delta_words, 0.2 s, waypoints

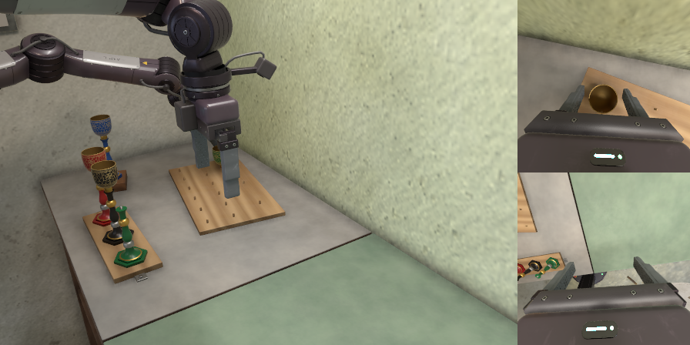R -82 295 652, 0 100 0, 43 0 -90, 110. L -135 514 1314, 41 86 30, 59 0 -81, 71. Base. Camera 1406, -3 42 91, 100 6 0

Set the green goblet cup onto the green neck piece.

R right 0 L down 17 tipaway 0 B500500500
